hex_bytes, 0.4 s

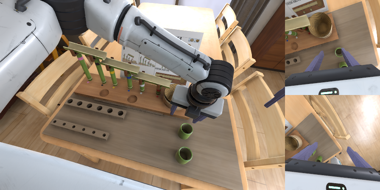R 410 308 151, 0 100 0, 50 0 -86, 128. L 158 433 240, 6 97 22, 92 3 -39, 76. Base. Head 14 52. Camera 1279, 0 79 62, 100 0 0

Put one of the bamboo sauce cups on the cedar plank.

80080080080080080000075597596781C84265F674800800800800800
